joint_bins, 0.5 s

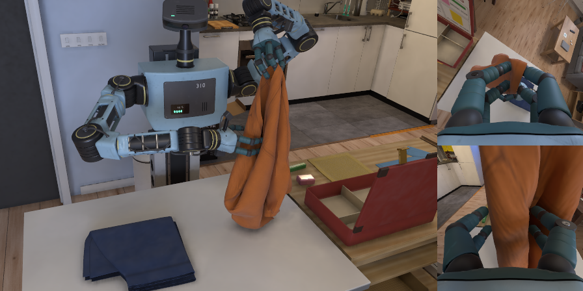R joints 72 34 -72 103 134 -40 33, 428 106 1120, -14 97 -21, 99 14 -1, 67, tips 18 -42 131, 19 41 131, -19 41 131, -19 -41 131. L joints 152 42 -99 104 -73 93 5, 441 150 1336, 64 0 -77, 44 -82 37, 0, tips 18 9 129, 19 -4 127, -19 -6 128, -19 6 128. Torso joints 696. Base. Camera 1398 -405 1677, -82 34 -47, 36 93 4

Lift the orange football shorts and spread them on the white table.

128 128 128 128 128 128 128 154 128 128 128 128 128 128 128 128 128 128 128 128 128 128 128 128 128 128 128 0 128 128 128 128 128 128 128 128 128 128 128 128 128 128 128 128
